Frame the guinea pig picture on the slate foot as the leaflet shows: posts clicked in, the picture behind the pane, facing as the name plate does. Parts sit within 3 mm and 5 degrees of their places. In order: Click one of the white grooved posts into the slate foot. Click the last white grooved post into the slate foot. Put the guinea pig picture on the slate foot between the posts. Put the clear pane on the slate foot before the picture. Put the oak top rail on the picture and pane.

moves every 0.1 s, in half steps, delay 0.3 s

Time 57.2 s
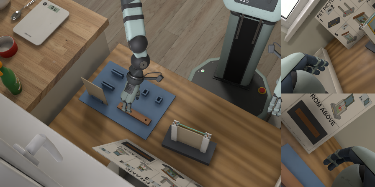C562 R473804398500600500445500417050t512508604i520571605m505571606r492534555e477710473 L595755375501600501541499591081t513510603i518411604m503411605r489410602e656660408

hold
hold
hold
hold
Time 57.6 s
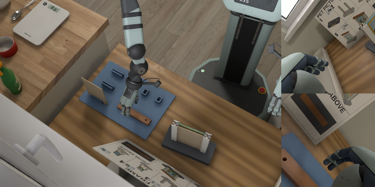C562 R472812398500600500445500417050t512508604i520571605m505571606r492534555e477715471 L596755375501600501541499591081t513510603i518411604m503411605r489410602e656660408

hold
R503496498
hold
R503498501
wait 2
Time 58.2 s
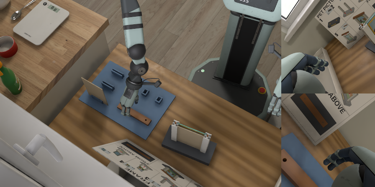C562 R473811398500600500445500417050t512508604i520571605m505571606r492534555e477714471 L596755375501600501541499591081t513510603i518411604m503411605r489410602e656660408

R504518502498500501500t500505500i500497500m500496500
R505538504t500506500i500495500m500495500e503532494
R504548502498500501500i500495500m500495500
R503548501t500504500i500495500m500495500
R503538501t501505500i500498500m500497499
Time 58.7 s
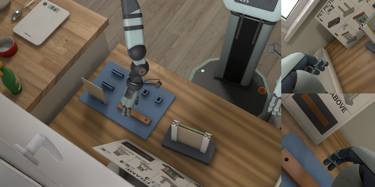C562 R473816398500600499445499417044t512511604i520568605m505568606r492534555e477718470 L596755375501600501541499591081t513510603i518411604m503411605r489410602e656660408

R501528502t501517497i499492499m500492498r500500498
R501514502t500501500i500499500m500499500r499500500
Rt500496501m500501501r500500501
Rt500492501m500503501r500500501
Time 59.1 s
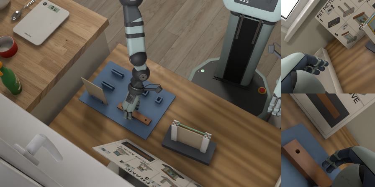C562 R473825398500600499444499417030t513519604i520563605m505562605r492534555e479723467 L595755375501600501541499591081t513510603i518411604m503411605r489410602e656660408

Rt500494501
Rt499500500i500498500m500498500
Rt500505500i500495500m500495500
Ri500495500m500495500
